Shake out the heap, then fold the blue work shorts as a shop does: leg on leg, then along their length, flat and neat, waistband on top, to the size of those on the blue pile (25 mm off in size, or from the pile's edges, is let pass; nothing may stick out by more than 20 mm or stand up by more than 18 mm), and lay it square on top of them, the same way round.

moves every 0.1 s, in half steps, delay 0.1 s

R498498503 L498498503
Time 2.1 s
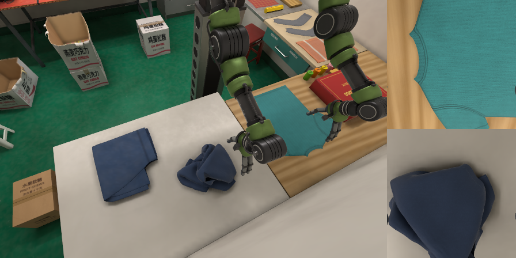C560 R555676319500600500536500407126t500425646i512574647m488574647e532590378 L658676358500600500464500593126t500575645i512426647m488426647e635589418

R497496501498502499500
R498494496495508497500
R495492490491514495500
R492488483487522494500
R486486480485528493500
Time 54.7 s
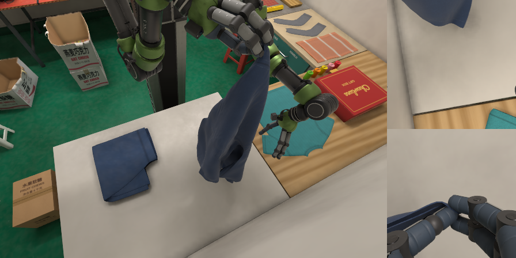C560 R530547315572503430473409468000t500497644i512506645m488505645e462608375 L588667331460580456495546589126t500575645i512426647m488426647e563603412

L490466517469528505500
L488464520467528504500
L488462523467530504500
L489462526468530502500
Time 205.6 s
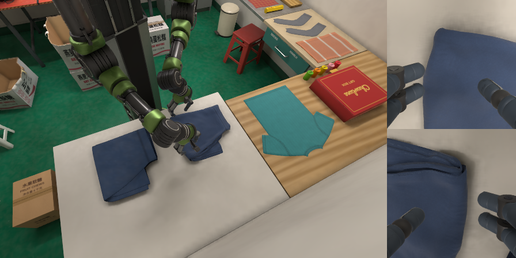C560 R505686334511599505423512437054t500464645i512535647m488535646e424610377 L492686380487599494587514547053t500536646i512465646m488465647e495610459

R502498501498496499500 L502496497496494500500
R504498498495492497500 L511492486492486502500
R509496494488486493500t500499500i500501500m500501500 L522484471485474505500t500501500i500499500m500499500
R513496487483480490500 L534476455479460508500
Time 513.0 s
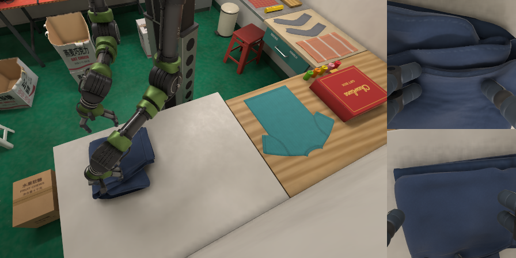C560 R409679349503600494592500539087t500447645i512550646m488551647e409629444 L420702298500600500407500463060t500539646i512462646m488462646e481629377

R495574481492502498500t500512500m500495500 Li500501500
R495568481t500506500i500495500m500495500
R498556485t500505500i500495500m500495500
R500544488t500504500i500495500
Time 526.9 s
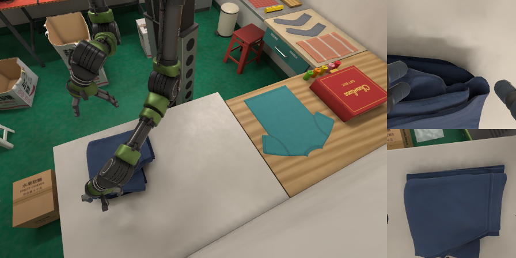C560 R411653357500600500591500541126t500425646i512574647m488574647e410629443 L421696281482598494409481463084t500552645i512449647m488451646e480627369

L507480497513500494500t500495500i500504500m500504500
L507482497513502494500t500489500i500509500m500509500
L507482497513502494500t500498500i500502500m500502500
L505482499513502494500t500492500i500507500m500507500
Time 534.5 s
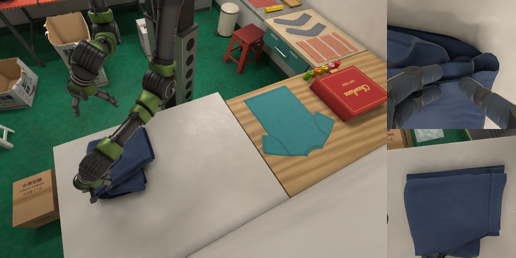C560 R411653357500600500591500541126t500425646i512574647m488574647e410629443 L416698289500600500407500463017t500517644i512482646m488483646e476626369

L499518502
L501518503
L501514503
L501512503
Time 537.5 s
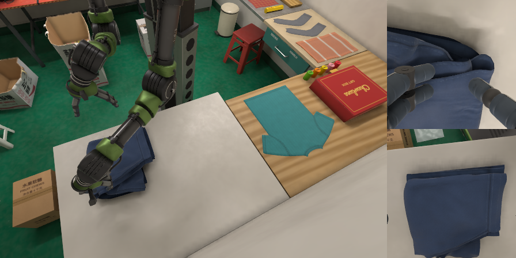C560 R411653357500600500591500541126t500425646i512574647m488574647e410629443 L418693287498600503408500462038t500528646i512473647m488473647e477626367

L521488492508500502500t500503500i500497500m500497500
L521488492508500502500t500508500i500492500m500492500
L521488492506500501500t500503500i500496500m500497500
L522486490505498503500t500509500i500491500m500491500
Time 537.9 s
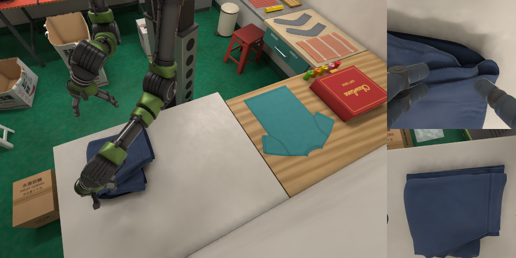C560 R411653357500600500591500541126t500425646i512574647m488574647e410629443 L421691285497600507408500462050t500534646i512467647m488467647e477626365

L521488492505498503500t500503500i500497500m500496500
L522486490507498504500t500509500i500491500m500491500
L523488493508500502500t500503500i500497500m500496500
L524488491508500502500t500509500i500491500m500491500
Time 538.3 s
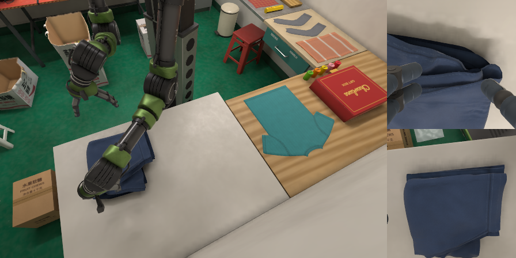C560 R411653357500600500591500541126t500425646i512574647m488574647e410629443 L425689284495599511408499461064t500541646i512460647m488460647e478625363

L523488493506500501500t500504500i500496500m500496500
L521488492506500501500t500509500i500490500m500491500
L521488492506498501500t500504500i500496500m500496500
L521488492507498504500t500509500i500491500m500491500
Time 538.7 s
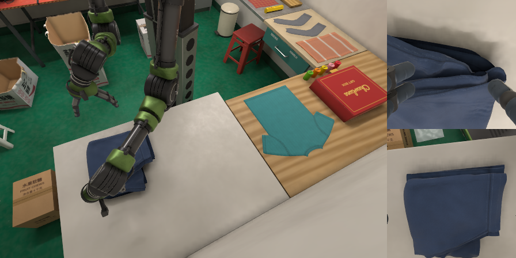C560 R411653357500600500591500541126t500425646i512574647m488574647e410629443 L429687282494599515408500461079t500549646i512452647m488453647e479624361

L521488492507498504500t500504500i500496500m500496500
L524488491507500504500t500509500i500491500m500491500
L524488491506500501500t500505500i500495500m500495500
L523488493506500501500t500509500i500491500m500491500
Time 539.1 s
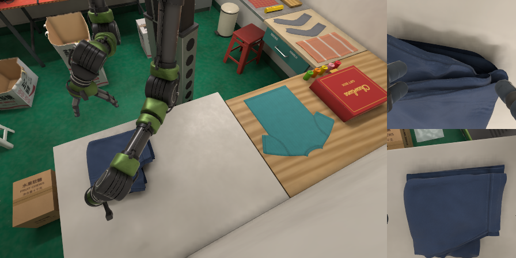C560 R411653357500600500591500541126t500425646i512574647m488574647e410629443 L432686280491598519408499460094t500556646i512445647m488445647e480624359

L521488492506500501500t500505499i500495499m500495499
L521488492508500502500t500508499i500492499m500492499
L522488490508498502500i500495500
L521488492507498504500t500508500i500492500m500492500
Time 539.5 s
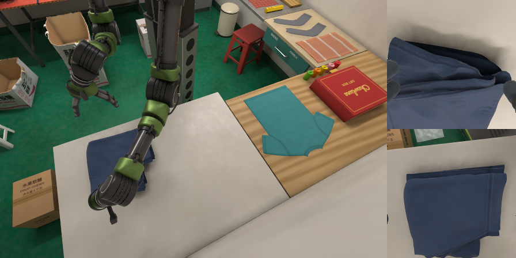C560 R411653357500600500591500541126t500425646i512574647m488574647e410629443 L436684279490597523408500460110t500564645i512437646m488437647e481623356

L520488494505498503500t500503500i500497500m500497500
L520488494505500503500t500506500i500493500m500493500
L519488493506500501500t500503500i500496500m500497500
L515490495t500505500i500495500m500495500
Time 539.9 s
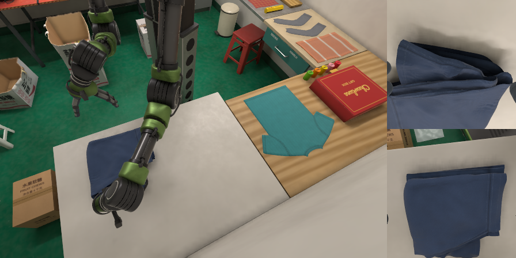C560 R411653357500600500591500541126t500425646i512574647m488574647e410629443 L440682277488596526409500459124t500571645i512429646m488430646e482622354

L512492496
L507496500502500501500
hold
hold
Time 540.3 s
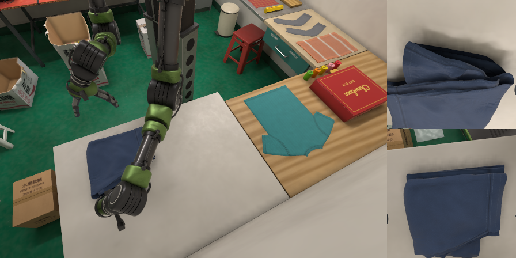C560 R411653357500600500591500541126t500425646i512574647m488574647e410629443 L442681276487595528409500459126t500575645i512426646m488426646e482621352

hold
R498498508498500499500 L505490510498500499500
R497498512 L513484517497500498500
R495498520495500497500 L523474528495500497500
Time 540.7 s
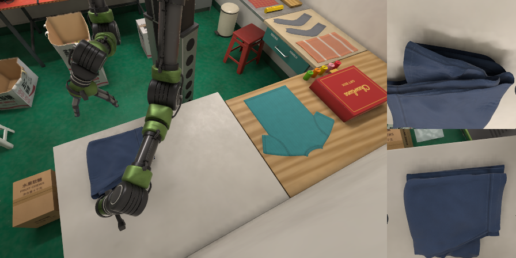C560 R410653358500600500591500541126t500425646i512574647m488574647e410629444 L442680277488595527409500459126t500575645i512426646m488426646e483622354

R495496527494500499500 L529468537492500498500
R492498533492500498500 L537460543490500497500
R493498535490500497500 L543456549489500495500
R492498537490500497500 L546452551490500494500
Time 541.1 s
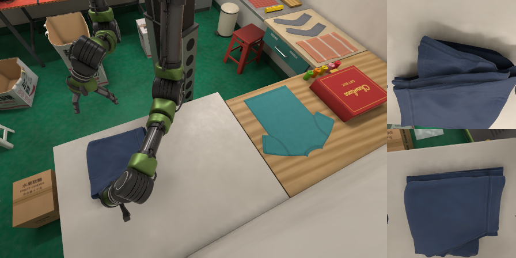C560 R409652362502600496591500541126t500425646i512574647m488574647e408630450 L448675283489597522409499459126t500575645i512426646m488426646e486626363

R492498537490500497500 L546452551490500494500
R492498537491500495500 L546454551489500495500
R492498537491500495500 L547460554488500497500
R492496537490500497500 L548468560487500499500
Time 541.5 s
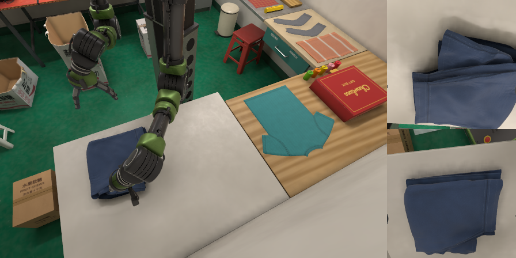C560 R408652368505599490591500541126t500425646i512574647m488574647e406631458 L456667291492598515409499459126t500575645i512426646m488426646e488629374

R492498537490500497500 L549474562486500503500
R492498537490500497500 L550476563486500503500
R492498537490500497500 L550478563485498505500
R492496537490500497500 L550480563484498504500
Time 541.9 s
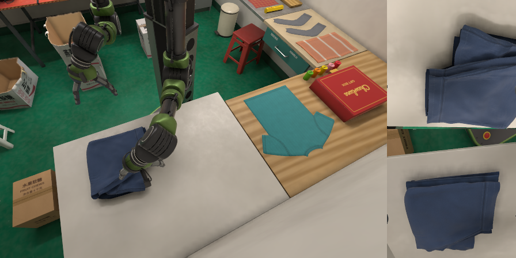C560 R407652373507599485591500541126t500425646i512574647m488574647e405631467 L464663301490599507409494459126t500575645i512426646m488426646e491631388

R492498537490500497500 L550480563484498504500
R491498534493500496500 L548480560485500502500
R493498531493500496500 L542482554487500502500
R494498525495500497500 L534486544490500501500
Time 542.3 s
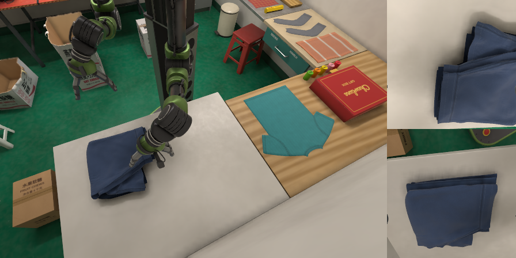C560 R405651379509598480591500541126t500425646i512574647m488574647e403630476 L472660311488599497409488459126t500575645i512426646m488426646e491630402

R497498520494500499500 L526490534493500503500
R497498512 L517494522496500502500
hold
hold
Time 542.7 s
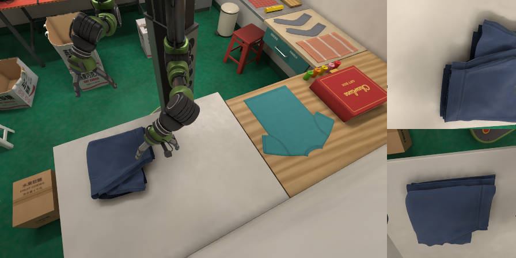C560 R404651381510597478591500541126t500425646i512574647m488574647e403629480 L475659315487599494410486460126t500575645i512426646m488426646e489630408

hold
R502500501
hold
hold
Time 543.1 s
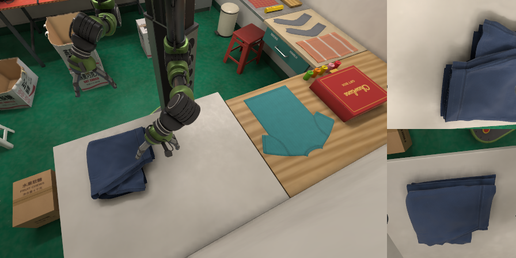C560 R404651381510597478591500541126t500425646i512574647m488574647e403629480 L475659315487599494410486460126t500575645i512426646m488426646e489630408

L502500501
hold
hold
hold
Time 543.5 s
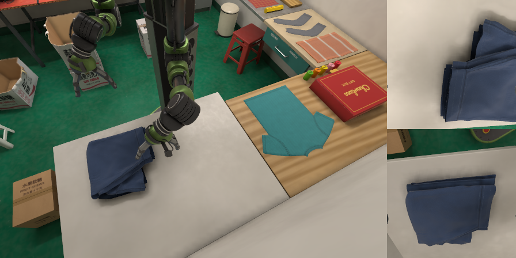C560 R405651381510597478591500541126t500425646i512574647m488574647e403629480 L476659315487599494410486460126t500575645i512426646m488426646e489630408

done
